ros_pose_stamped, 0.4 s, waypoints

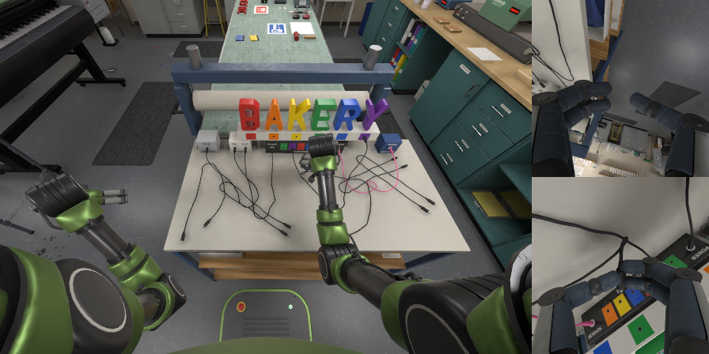R 625 -181 61, 49 23 -84, 36 83 43, 2, tips 0 -8 125, 12 10 130, -12 10 131. L 424 488 153, 48 -12 -87, -10 98 -19, 21, tips 0 20 130, 12 -18 131, -12 -18 131. Base. Head 0 55. Camera 105 1 739, 57 0 -82, 0 -100 0
right_pose: {position: {x: 0.6246, y: -0.1814, z: 0.0611}, orientation: {x: 0.236, y: 0.930, z: 0.178, w: 0.218}}
right_gripper: {position: 0.0017}
right_thumb: {thumb_x: 0.0000, thumb_y: -0.0084, thumb_z: 0.1252}
right_index: {index_x: 0.0115, index_y: 0.0103, index_z: 0.1299}
right_middle: {middle_x: -0.0115, middle_y: 0.0105, middle_z: 0.1308}
left_pose: {position: {x: 0.4242, y: 0.4880, z: 0.1529}, orientation: {x: -0.073, y: 0.963, z: -0.079, w: 0.245}}
left_gripper: {position: 0.0206}
left_thumb: {thumb_x: 0.0000, thumb_y: 0.0196, thumb_z: 0.1295}
left_index: {index_x: 0.0115, index_y: -0.0182, index_z: 0.1307}
left_middle: {middle_x: -0.0115, middle_y: -0.0181, middle_z: 0.1308}
base: {forward: 0.0000, left: 0.0000, turn_left: 0.000}
head: {pan: -0.001, tilt: 0.960}

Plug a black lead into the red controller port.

right_pose: {position: {x: 0.6721, y: -0.1665, z: 0.0427}, orientation: {x: 0.021, y: 0.993, z: 0.118, w: 0.013}}
right_gripper: {position: 0.0000}
right_thumb: {thumb_x: 0.0000, thumb_y: 0.0074, thumb_z: 0.1143}
right_index: {index_x: 0.0115, index_y: -0.0054, index_z: 0.1198}
right_middle: {middle_x: -0.0115, middle_y: -0.0076, middle_z: 0.1196}
left_pose: {position: {x: 0.4243, y: 0.4879, z: 0.1528}, orientation: {x: -0.073, y: 0.963, z: -0.080, w: 0.245}}
left_gripper: {position: 0.0205}
left_thumb: {thumb_x: 0.0000, thumb_y: 0.0195, thumb_z: 0.1296}
left_index: {index_x: 0.0115, index_y: -0.0179, index_z: 0.1306}
left_middle: {middle_x: -0.0115, middle_y: -0.0188, middle_z: 0.1306}
base: {forward: -0.0001, left: 0.0000, turn_left: 0.000}
